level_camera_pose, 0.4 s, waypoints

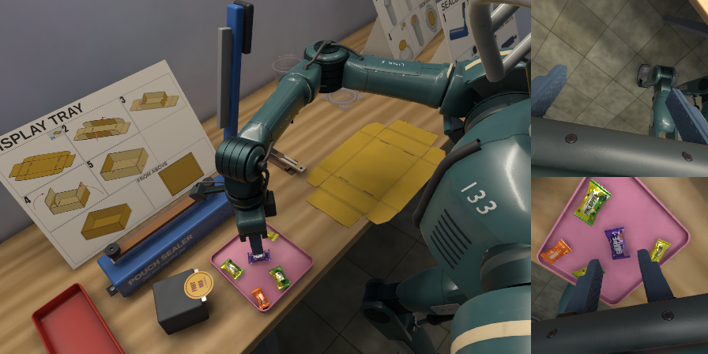R -72 558 389, 0 100 0, -13 0 99, 40. L -115 461 -18, 0 100 0, 31 0 95, 110. Base. Camera 630, -7 71 70, 100 9 0
R482639347500600500487500599040 L471615245500600500531500595110 B500500500

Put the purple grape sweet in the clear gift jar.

R482653347500600500487500599040
